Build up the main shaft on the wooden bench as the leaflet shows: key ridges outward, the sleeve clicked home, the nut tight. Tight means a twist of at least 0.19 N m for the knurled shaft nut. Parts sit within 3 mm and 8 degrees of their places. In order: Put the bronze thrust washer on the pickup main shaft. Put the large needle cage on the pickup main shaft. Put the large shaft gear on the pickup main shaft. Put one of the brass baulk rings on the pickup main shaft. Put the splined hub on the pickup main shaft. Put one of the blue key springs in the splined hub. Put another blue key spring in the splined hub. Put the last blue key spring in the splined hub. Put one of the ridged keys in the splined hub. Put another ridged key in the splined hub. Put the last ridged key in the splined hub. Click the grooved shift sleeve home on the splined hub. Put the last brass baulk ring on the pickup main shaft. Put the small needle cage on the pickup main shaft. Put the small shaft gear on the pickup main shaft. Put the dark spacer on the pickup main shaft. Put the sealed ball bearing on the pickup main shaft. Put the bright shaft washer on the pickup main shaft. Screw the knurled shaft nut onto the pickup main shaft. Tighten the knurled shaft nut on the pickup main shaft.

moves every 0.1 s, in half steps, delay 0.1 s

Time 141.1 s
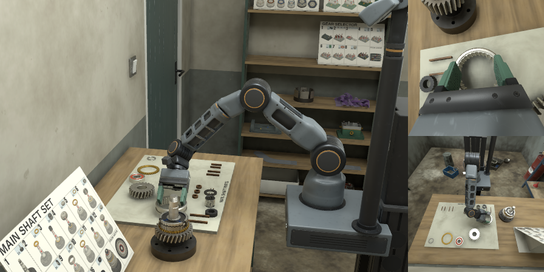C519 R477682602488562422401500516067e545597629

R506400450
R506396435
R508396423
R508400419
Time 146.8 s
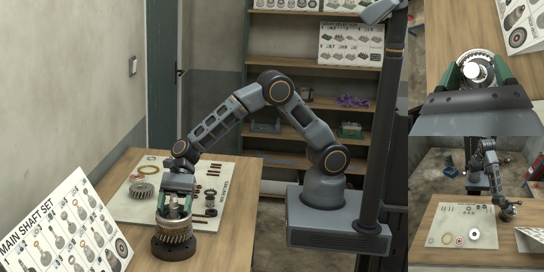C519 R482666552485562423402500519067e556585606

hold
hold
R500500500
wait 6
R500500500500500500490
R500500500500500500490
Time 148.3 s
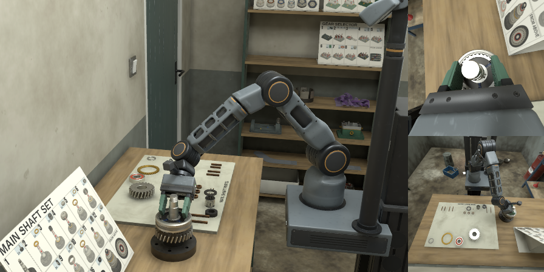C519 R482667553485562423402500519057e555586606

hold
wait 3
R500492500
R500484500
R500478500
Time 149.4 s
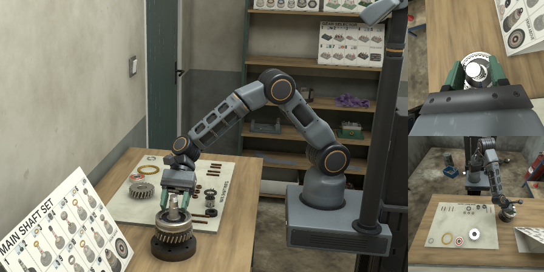C519 R482663553485562423402500519050e557584606

R500500500500500500532
hold
hold
hold
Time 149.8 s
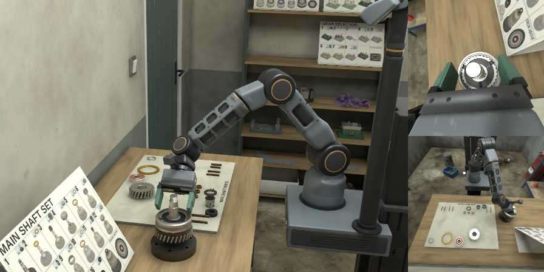C519 R482663553485562423402500519087e557584606

R500502500
R500508500
R500514500
R500516500
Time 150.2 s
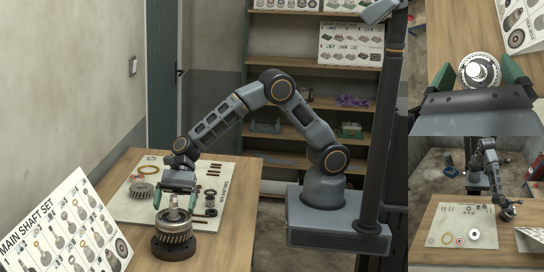C519 R482663553485562423402500519092e557584606

R500514500
R500512500
R500510500
hold
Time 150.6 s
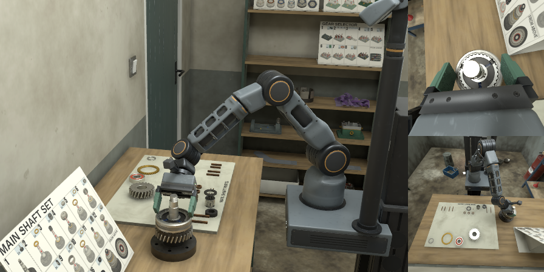C519 R482666553485562423402500519092e556585606

hold
R500514500
R500516500
R500520500
R499522498
R501524497
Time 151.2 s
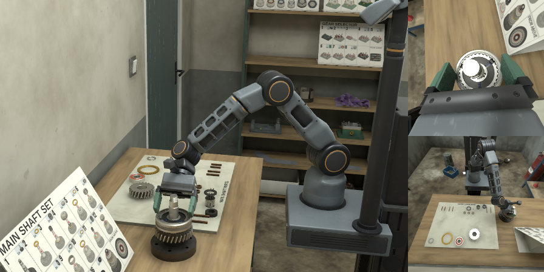C519 R482666553484561422402500519092e556585606

R502526499
hold
hold
hold
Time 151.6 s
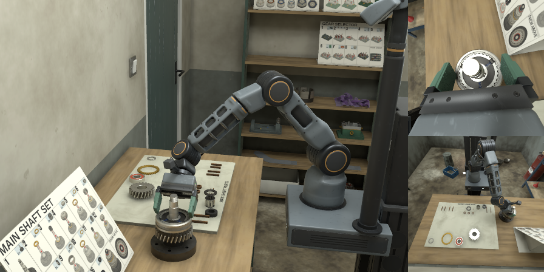C519 R482666553484560422402500520092e555586606

R501512497
R500492500
R496454510
R489416532
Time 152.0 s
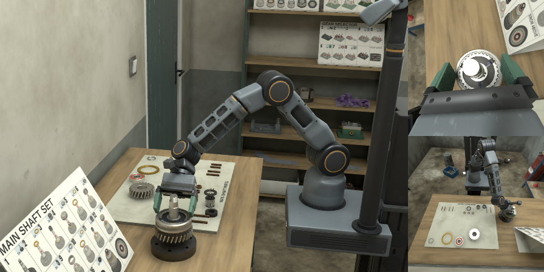C519 R482665553485562423402501519092e556585606

R484414571
R475438603
R468462623
R466478630
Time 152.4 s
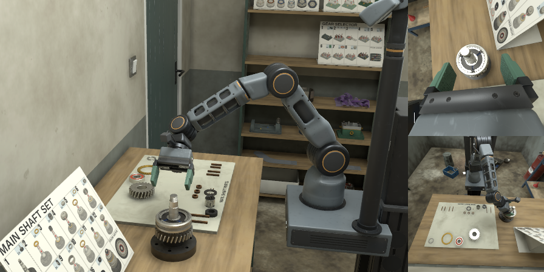C519 R478649569485562423402500520092e561581612

R467494632500506500500
R465502633500514500500
R463508633500520500500
R463514632500526500500
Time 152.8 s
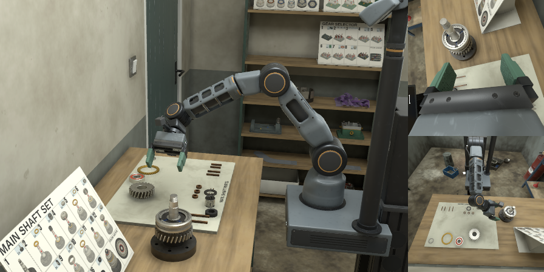C519 R471648597480562424403500526092e558583623

R461518632500534500500
R463520633500538500500
R463524633500540500500
R461528632500542500500
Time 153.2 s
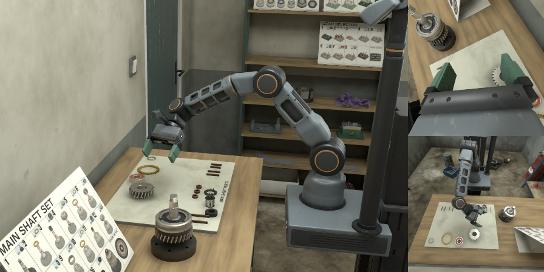C519 R464651624463562431412500548092e556586633

R463532632500544500500
R463534632501542502500
R464538631501540502500
R464542631500536500500
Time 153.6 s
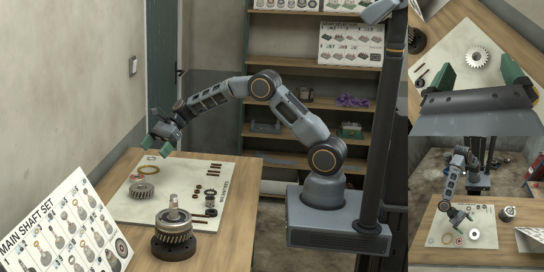C519 R457658652444561444430500571092e554592643

R465548628502532499500
R466554624502526499500
R471560609500518500500
R476562590501510502500
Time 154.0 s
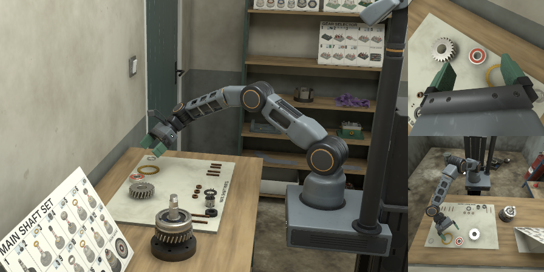C519 R450668678434562457446501584092e549605654

R484554556
R493540525
R498522505500502500500
R498510501
